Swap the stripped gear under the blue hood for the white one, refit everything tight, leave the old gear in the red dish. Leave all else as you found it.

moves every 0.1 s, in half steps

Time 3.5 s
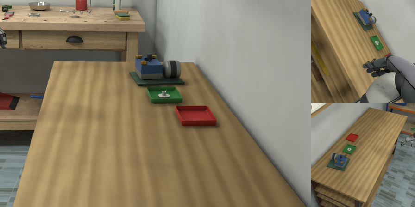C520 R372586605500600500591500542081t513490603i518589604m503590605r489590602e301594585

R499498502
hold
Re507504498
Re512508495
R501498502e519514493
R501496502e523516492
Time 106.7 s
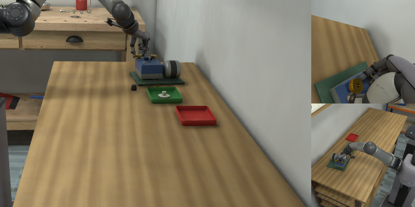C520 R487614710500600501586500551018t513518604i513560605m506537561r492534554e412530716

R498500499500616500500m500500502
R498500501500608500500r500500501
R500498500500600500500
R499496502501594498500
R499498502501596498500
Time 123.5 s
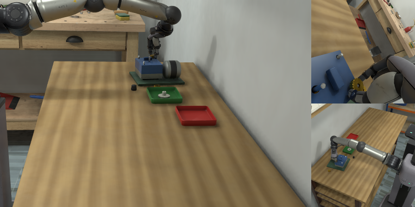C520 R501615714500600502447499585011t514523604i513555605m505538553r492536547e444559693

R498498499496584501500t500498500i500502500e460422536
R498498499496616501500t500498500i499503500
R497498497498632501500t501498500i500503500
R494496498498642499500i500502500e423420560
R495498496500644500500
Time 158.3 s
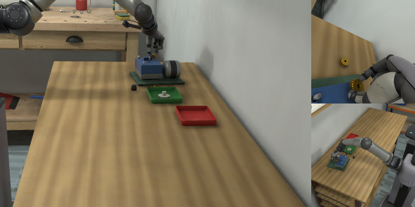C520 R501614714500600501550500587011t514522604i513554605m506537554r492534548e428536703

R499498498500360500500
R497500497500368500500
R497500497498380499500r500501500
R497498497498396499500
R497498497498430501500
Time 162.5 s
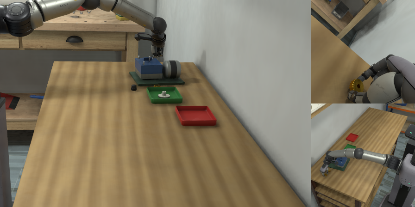C520 R504632750499600500510500599012t513522604i513554606m506538553r492536547e437561711

R499510498
hold
hold
hold
Rt500504499i501496499
Rt499500500i500499500
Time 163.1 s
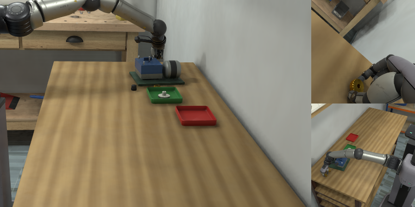C520 R504634750500600500510500599012t513522604i513555606m506538553r492536547e438562710

R496498501t500499500i500502500
Rt500497500i500503500
Rt500496500i500504500
R498498499t500495500i500506500m500500502r500499502
Rt500498500m500499505r500498505
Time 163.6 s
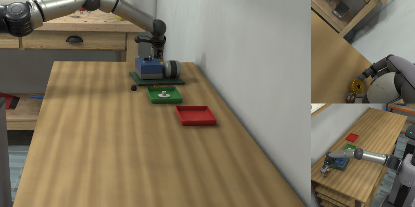C520 R504634750500600500510500599019t512518604i513559606m506538554r492536548e438562710

Rm500498506r500498506
Rm500499506r500499505
hold
Ri500499499m500500503r500500502
hold
R498492499
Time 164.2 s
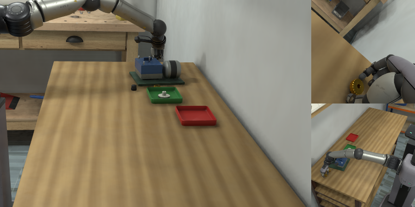C520 R504634750500600500510500599020t512517604i513561605m506536562r492534555e438562710

R498484499
R498468499
R496450499
R496440499
R496442499
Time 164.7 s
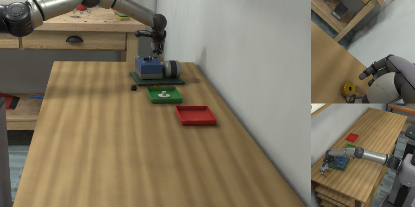C520 R504627750500600500510500599019t512517604i513561605m506536562r492534555e437558710

R498456499
hold
hold
hold
hold
Rt500499500i500502501
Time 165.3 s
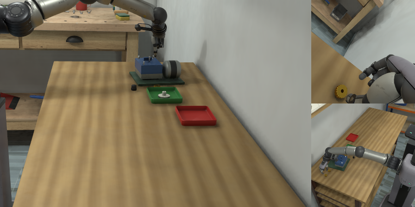C520 R504622750500600500510500599019t512517604i513561605m506536562r492534555e436555710

Rt500494501i501509502m499501510
Rt500484502i503515502m498511529
Rt500477500i506522500m499537540
Rt501479498i505518498m500549532
Ri504512497m501541514
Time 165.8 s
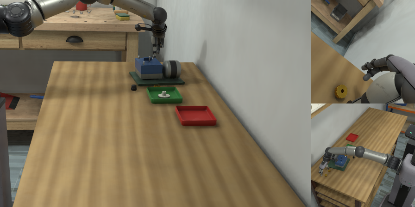C520 R504622750500600500510500599075t513493604i518586605m504575606r492534555e436555710

Rm502523501
Rm501509499
hold
Ri501503499
hold
R498492499t500513501i501493500m500492500
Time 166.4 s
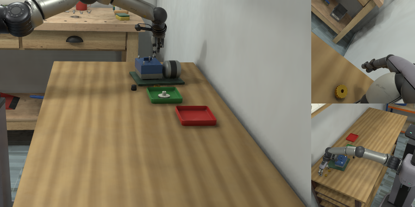C520 R504622750500600500510500599081t513490603i520587605m505589605r492534555e436555710

R497482497t500516501i500489500m500488500
R497468495501498498500t499514501i500489500m500488500
R495460490t499512500i500491500m500488500
R494456484501496498500t500513500i500489500m500488500
R492456477501494498500t500512500i500489500m500488500
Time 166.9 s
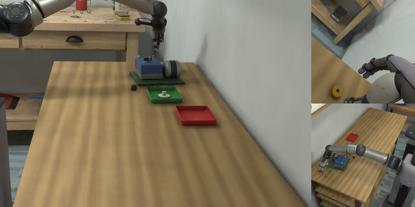C520 R503615748501600500509500600044t513513605i520568606m505570605r492534555e435551709

R491460468499492498500t500511500i500490500m500488500e490474493
R489464459499492496500t500510500i500488500m500488500e488470492
R487470452499490496500t500500499i500498500m500499500
R486476448500488494500t501505499i500495499m500497499r500500499
R485482445500488494500t500501500m500497500r500499500
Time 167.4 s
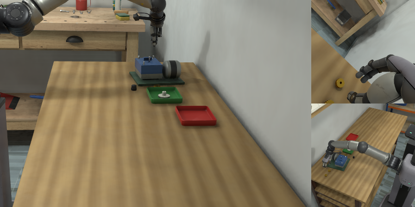C520 R501608739504600500501500600024t513522604i520558605m505560605r492534555e432544707

R486486442500488494500t500505499i500495499m500496499
R485490439499486496500t500506498i500495499m500496499r500500498
R484494437499486496500t500499500i500501500m500499500r500500501
R484498435500486494500t500502500i500501500m500499500r500501500
R484498435500486494500t500498502i500500501m500498501r500500501e496486486
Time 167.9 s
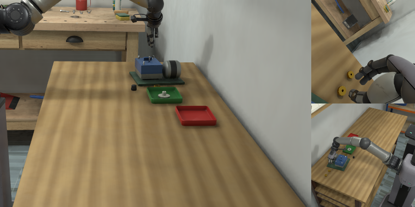C520 R498607725509600501491500600018t513525604i520555605m505555605r492534555e430538701

R484498437498484493500t500500501i500499500m500499500e495492496
R484498437498484493500t500505499i500496500m500497499r500500498e496496501
R485500439500486494500t500501500i500499500m500499500r500500501e499496498
R486500442500488494500t500499500r500500501e500500500
R487500446499488496500e502502501
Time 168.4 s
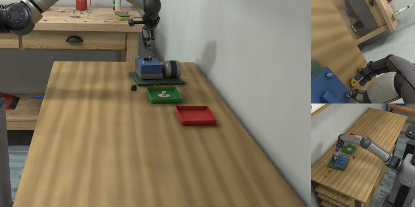C520 R495607711514599502480501598015t513526604i520553605m505553605r492534555e429536700

R489502455499490496500e503504497
R489504466499492496500
R493508475501494498500
R494506484
R496504493500498500500
